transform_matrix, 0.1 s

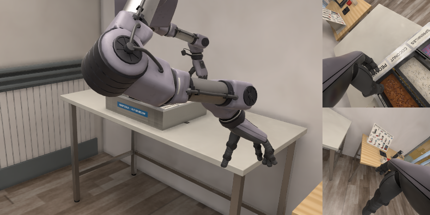R 269 -280 1014, 0 0 -100, 97 25 0, 96, tips 15 -12 123, 26 105 124, 5 106 125, -16 106 122, -40 102 103. L 279 677 982, -28 35 -89, -56 69 45, 36, tips 15 -21 125, 23 -72 125, 5 -73 125, -13 -72 122, -34 -73 109. Base. Camera -24 -1075 1427, 7 95 -31, 100 -7 4
right matrix: -0.248 0.969 -0.002 0.269 0.969 0.248 -0.003 -0.280 -0.002 -0.003 -1.000 1.014; gripper: 0.096; thumb: 0.015 -0.012 0.123; index: 0.026 0.105 0.124; middle: 0.005 0.106 0.125; ring: -0.016 0.106 0.122; little: -0.040 0.102 0.103
left matrix: -0.775 -0.564 -0.285 0.279 -0.632 0.691 0.351 0.677 -0.001 0.452 -0.892 0.982; gripper: 0.036; thumb: 0.015 -0.021 0.125; index: 0.023 -0.072 0.125; middle: 0.005 -0.073 0.125; ring: -0.013 -0.072 0.122; little: -0.034 -0.073 0.109
base: 0.000 0.000 0.000

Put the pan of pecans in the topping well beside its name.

right matrix: -0.247 0.969 -0.001 0.270 0.969 0.247 -0.004 -0.281 -0.003 -0.002 -1.000 1.014
left matrix: -0.774 -0.565 -0.286 0.280 -0.634 0.692 0.345 0.676 0.003 0.448 -0.894 1.002; gripper: 0.050; thumb: 0.015 -0.015 0.125; index: 0.023 -0.079 0.125; middle: 0.005 -0.079 0.125; ring: -0.014 -0.080 0.122; little: -0.035 -0.079 0.109
